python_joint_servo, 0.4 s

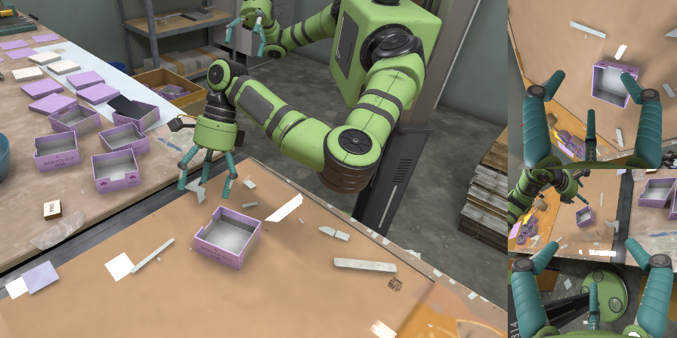R joints 45 34 -16 134 -90 89 1, 385 -42 1056, 19 81 -55, 97 -24 -2, 102. L joints 62 61 -59 115 -126 110 45, 472 370 895, 21 42 -89, 10 -91 -40, 90. Torso joints 655. Camera 398 899 1369, -4 -78 -62, -100 2 4
right.servo_j([0.794, 0.586, -0.277, 2.340, -1.572, 1.550, 0.009])
right.gripper.move(0.102)
left.servo_j([1.090, 1.065, -1.030, 2.009, -2.206, 1.928, 0.790])
left.gripper.move(0.090)
torso.move(0.655)

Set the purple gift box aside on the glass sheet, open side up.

finish()
